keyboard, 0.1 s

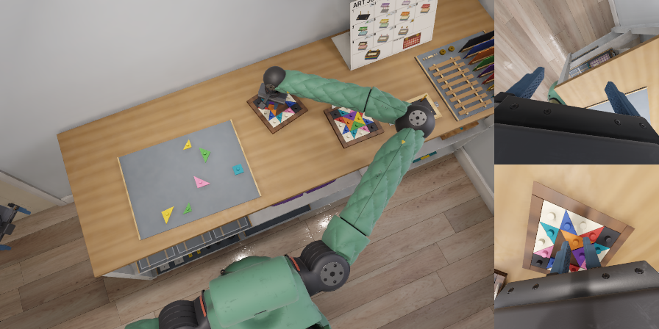R 94 1373 730, 0 100 0, -95 0 32, 24. L -752 1177 182, 0 100 0, 34 0 94, 110. Camera 2222, -1 95 32, 100 1 0

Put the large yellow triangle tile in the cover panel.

R> a14 r2 s15
